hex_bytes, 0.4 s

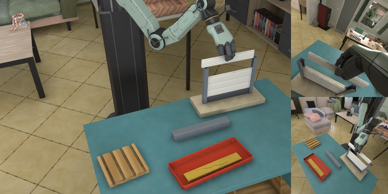R 328 804 1336, 20 98 2, 26 -4 -97, 4, tips 19 44 149, 31 67 150, 7 67 150, -14 52 67. Camera 1900, -4 61 79, 100 7 0

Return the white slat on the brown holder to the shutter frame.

92474386F800800800FFF800800800800800800800800800800800800
